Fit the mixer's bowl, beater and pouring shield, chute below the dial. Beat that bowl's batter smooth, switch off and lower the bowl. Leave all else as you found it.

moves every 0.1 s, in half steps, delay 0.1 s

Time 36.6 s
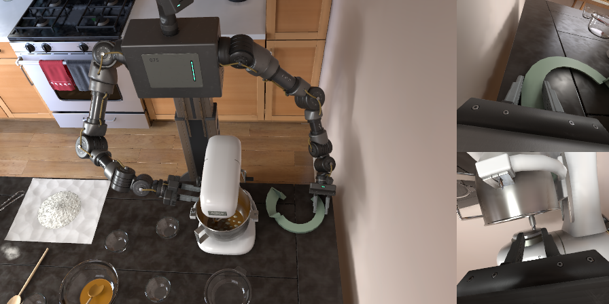C552 R446825448596526491509500600034e336804499 L572887455484550415402500519038e565799547

R496498501485494504520 L493460498500500500500
R490494503474490509500 L490440490
R487492506463486512508 L488426476
R484492505455484514500 L489418449
R484494505450482515500 L490418428501504502500
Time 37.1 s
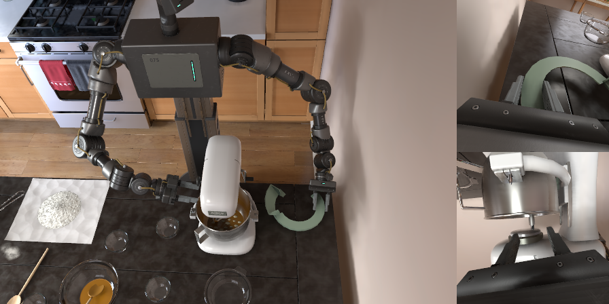C552 R445823448595531493501521598056e333800496 L571875452484550415402501519038e574788549

R484494505446480516500 L489418414
R485492504446480516500 L485420412500500500500
R485492504446480516500 L479424414498496501500
R485492504446480516500 L472426415498494501500
R485492504447480515500 L462432415501492502500
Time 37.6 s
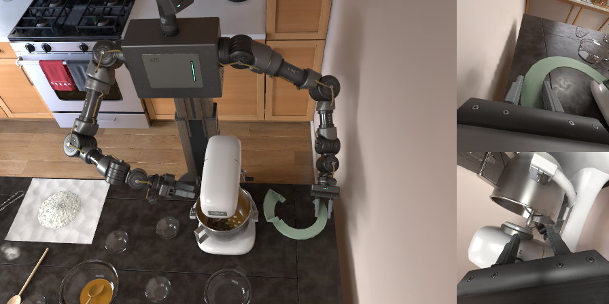C552 R440822450591541491477565573056e327793493 L566853428485550415402501518038e577780538

R485492504447480515500 L453434411501490502500
R487492503447480515500 L446440415500490500500
R487492503446480516500e481474492 L438444419498488501500
R488490502445480514500e481474492 L431448422498488501500
R490488503446480513500 L424452426498488501500
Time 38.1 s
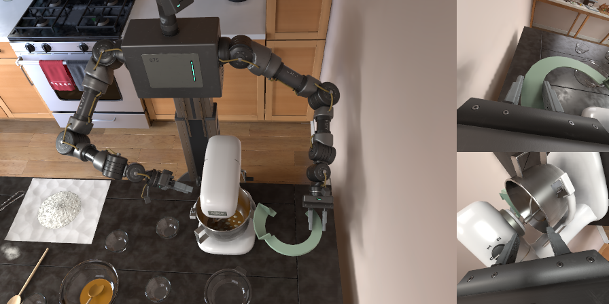C552 R437820450587548486459585535056e323787491 L554840409493551414400500509038e572784525

R490490503446480513500 L419456432500490500500
R490488500446480513500 L410458434501492502500
R493488501447478515500 L405464441501498502500
R496486501447478515500 L399472449498504501500
R497486503446480513500 L392480459498512501500
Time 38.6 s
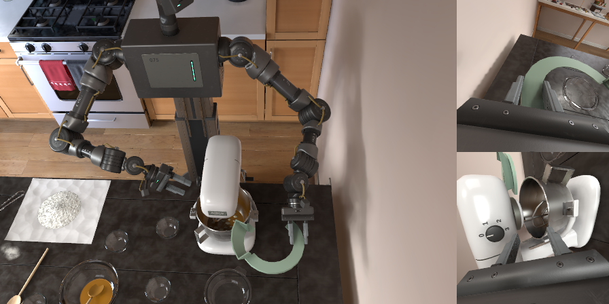C552 R435817450584550478446582480056e319784490 L529829391497551414400501504038e560790509

R498484501446480513500 L387486469498520501500
R500482503445478514500 L394492484500530500500
R501480502446478513500 L410498494501534502500e475504476
R503482503447478515500 L436502501500530503500
R503482500447480515500 L461502503500522503500
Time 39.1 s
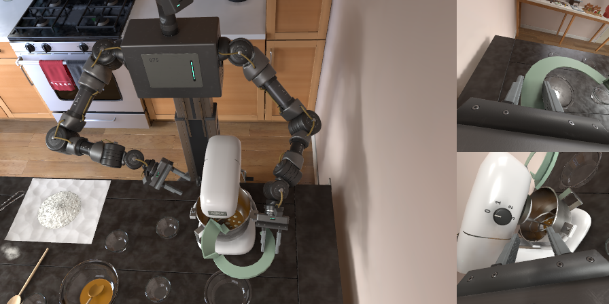C552 R435813451583547471446559440056e317782490 L506827386479551417403501525038e552792500

R504480502447478515500 L483500504
R504480502447478515500 L494498502500504500500
R504478502446478516500
R506478501446478516500
R506478501446478516500
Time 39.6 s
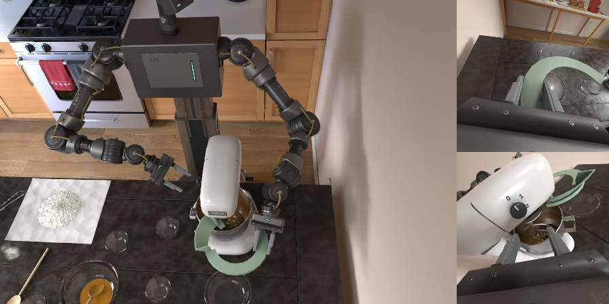C552 R436808451583544465455516412056e317780490 L503828386473551418405501532038e552792500

R507480502446478516500
R505480503447478515500e497492497 L501500502500500503500
R505478503447478515500
R506476501446478516500
R507478502447480517500 L500498500
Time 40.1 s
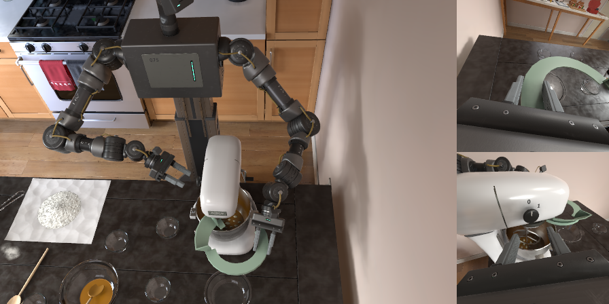C552 R438802451584538462473468409056e316779489 L503828387473550418405500532038e552792500

R507480502453482515500
R505482503459484513500
R505486503469486510500
R503492503479492506500
R501496502490496503500
